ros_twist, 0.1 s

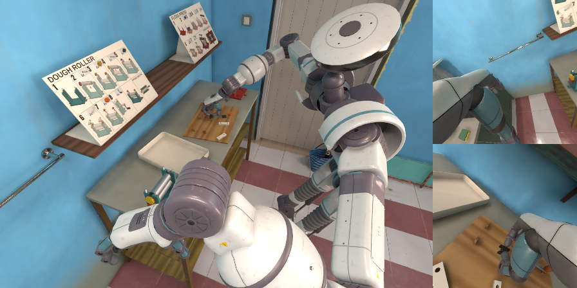R 563 -496 897, 1 0 -100, 98 -22 1, 6, tips 24 38 133, 27 73 136, 8 55 79. L 656 565 1295, 0 0 -100, -100 0 0, 119, tips 21 14 152, 30 -130 154, 6 -130 154. Base. Camera 516 785 1796, 1 -75 -67, -100 -1 0

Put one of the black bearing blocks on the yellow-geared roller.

right_twist: {linear: {x: 0.086, y: 0.224, z: 0.047}, angular: {x: 0.04, y: 0.02, z: 0.49}}
right_gripper: {position: 0.000}
right_thumb: {thumb_x: 0.000, thumb_y: 0.000, thumb_z: 0.000}
right_index: {index_x: 0.000, index_y: 0.000, index_z: 0.000}
right_middle: {middle_x: 0.000, middle_y: 0.000, middle_z: 0.000}
left_twist: {linear: {x: 0.000, y: 0.000, z: 0.000}, angular: {x: 0.00, y: 0.00, z: 0.00}}
left_gripper: {position: 0.119}
left_thumb: {thumb_x: 0.000, thumb_y: 0.000, thumb_z: 0.000}
left_index: {index_x: 0.000, index_y: 0.000, index_z: 0.000}
left_middle: {middle_x: 0.000, middle_y: 0.000, middle_z: 0.000}
cmd_vel: {linear: {x: 0.000, y: 0.000}, angular: {z: 0.00}}
